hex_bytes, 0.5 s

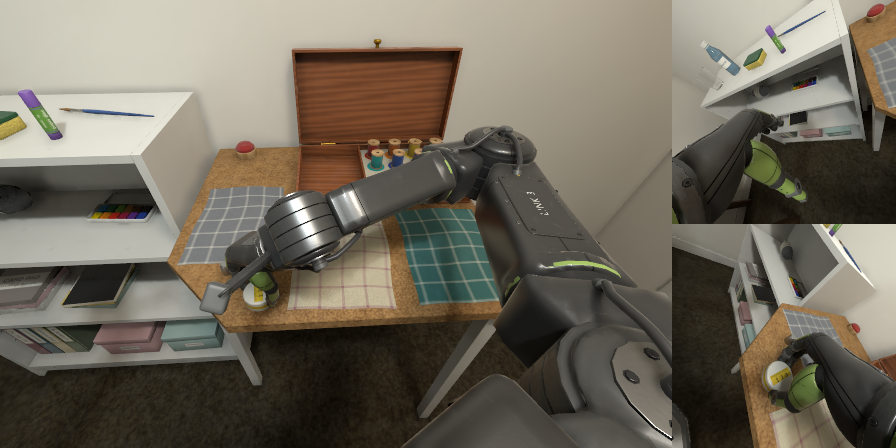R -126 404 273, -1 100 1, -78 -1 63, 41, tips 15 17 124, 24 74 125, 6 73 125, -10 40 59, -21 40 53. L -462 243 195, 0 100 0, 52 0 -85, 96, tips 15 12 123, 21 -106 124, 4 -106 125, -13 -107 122, -28 -104 102. Base. Head -31 43. Camera 428, 0 68 73, 100 0 0

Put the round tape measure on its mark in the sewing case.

6218105F68047FA8E1B818008008008008008008008008008058087EF7FB80C7E9800800800800800800000800800800800800800800800800800800800800800800800800800800800
